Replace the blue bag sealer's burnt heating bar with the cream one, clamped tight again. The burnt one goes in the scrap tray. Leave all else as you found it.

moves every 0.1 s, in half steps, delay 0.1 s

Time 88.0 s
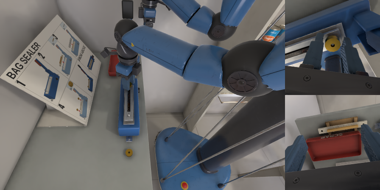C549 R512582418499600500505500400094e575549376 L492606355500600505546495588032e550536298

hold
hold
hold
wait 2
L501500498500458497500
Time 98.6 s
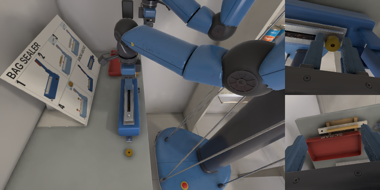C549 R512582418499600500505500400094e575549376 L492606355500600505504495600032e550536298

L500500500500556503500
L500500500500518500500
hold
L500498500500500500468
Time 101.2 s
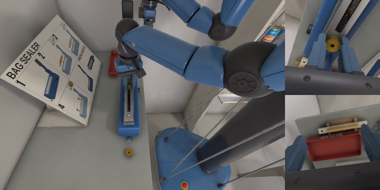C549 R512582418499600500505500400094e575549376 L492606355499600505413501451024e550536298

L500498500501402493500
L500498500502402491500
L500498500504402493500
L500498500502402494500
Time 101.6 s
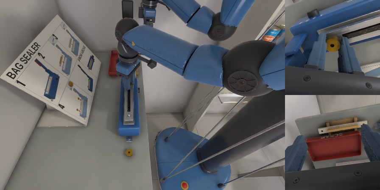C549 R512582419499600500505500400094e575549376 L492606355499600504470504405024e550536298

L500498500502408494515
L500498500504442495508
hold
hold
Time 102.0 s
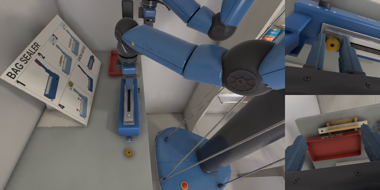C549 R512582419499600500505500400094e575549376 L492605355500600504514504401034e550536298

L501500498502506501500
L500500500500542503500
L500500500500580503500
L500500500499596504500
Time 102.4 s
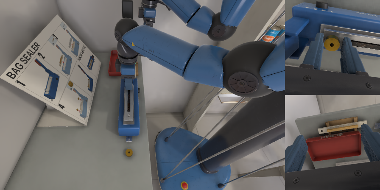C549 R512582418499600500505500400094e575549376 L492605355500600505492505400032e550536298

L500500500500598506500
L502500501500598506500
L500500500500598506500
L500500500499598504500
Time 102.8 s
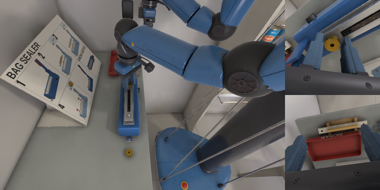C549 R512582418499600500505500400094e575549376 L492606355500600506420503440032e550536298

L500500500499598504500
L500500500500598506500
L501500498500598506500
L501500498500598506500
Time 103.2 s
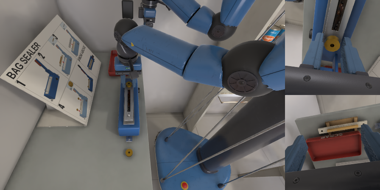C549 R512582419499600500505500400094e575549376 L492606355500600506401500511032e550536298

L500500500499598507500
L500500500499598507500
L500500500499598504500
L500498500499598504500
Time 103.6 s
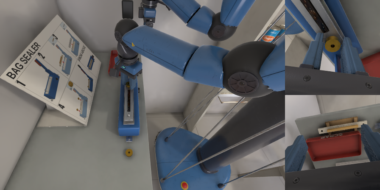C549 R512582418499600500505500400094e575549376 L492606355500600505428496569032e550536298

L500498500500598506500
L502500501500598506500
L500500500500598506500
L500500500500598506500
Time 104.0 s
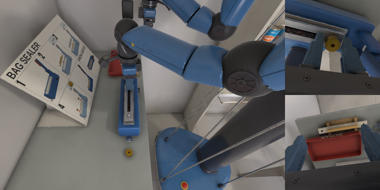C549 R512582418499600500505500400094e575549376 L492606355500600505495495600032e550536298

L501500498499592504500
L501500498500556503500
L500500500502520501500
L500500500
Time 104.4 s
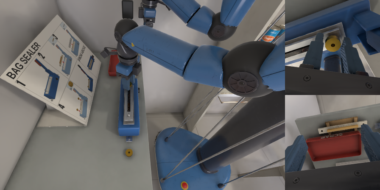C549 R512582418499600500505500400094e575549376 L492606355500600506546495589032e550536298

L500498500500500500468
hold
hold
L500500500
hold
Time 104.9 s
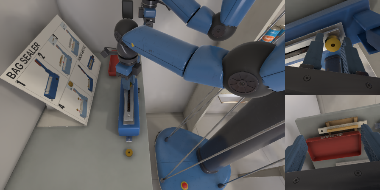C549 R512582418499600500505500400094e575549376 L492606355500600506547495588025e550536298

hold
hold
hold
L500500500498458499500
L500500500498416496500
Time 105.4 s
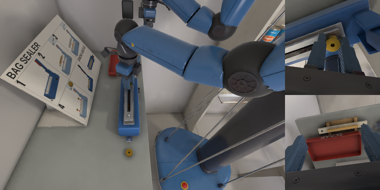C549 R512582418499600500505500400094e575549376 L492606355500600505535495594024e550536298

L500500500500402494500
L500500500502402494500
L500500500502402494500
L500500500502402494500
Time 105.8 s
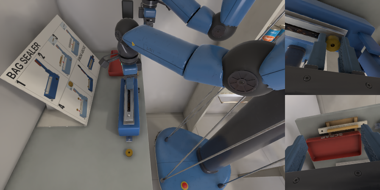C549 R512582419499600500505500400094e575549376 L492606355500600505462496592024e550536298

L500500500502402494500
L500500500501402496500
L498500499501402496500
L501500498500402494500
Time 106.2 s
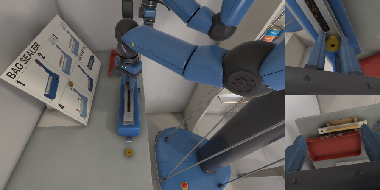C549 R512582418499600500505500400094e575549376 L492606355499600505413497550024e550536298

L501500498501402493500
L501500498501402493500
L501500498501400493500
L501498498500402494500
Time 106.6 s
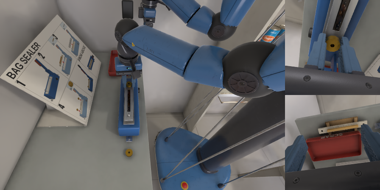C549 R512582419499600500505500400094e575549376 L492606355499600506403501477024e550536298

L501498498501402493500
L501498498502402491500
L501498498502402491500
L500498500502402491500
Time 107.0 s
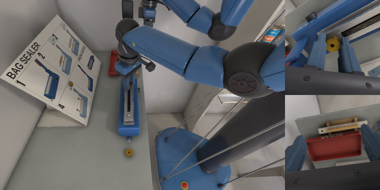C549 R512582419499600500505500400094e575549376 L492606355499600505453504412024e550536298

L500498500502402491500
L500498500502408494515
L500498500503442497507
hold
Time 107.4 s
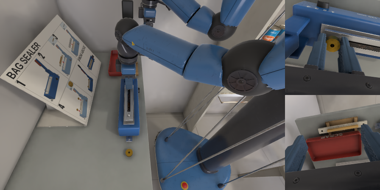C549 R512582419499600500505500400094e575549376 L492606355499600504510504401024e550536298

hold
L501500498503508500500
L500500500502542501500
L500500500500578503500
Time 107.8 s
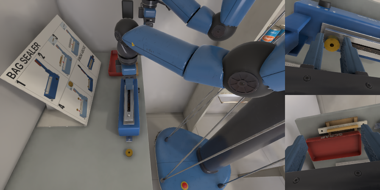C549 R512582418499600500505500400094e575549376 L492606355500600505507505400031e550536298

L500500500499594504500
L500500500500598506500
L500498500500598506500
L501498498500598506500
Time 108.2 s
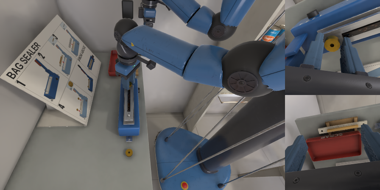C549 R512582419499600500505500400094e575549376 L492606355500600506440505420031e550536298

L500500500500598506500
L500500500499598507500
L500498500499598507500
L502500501499600504500
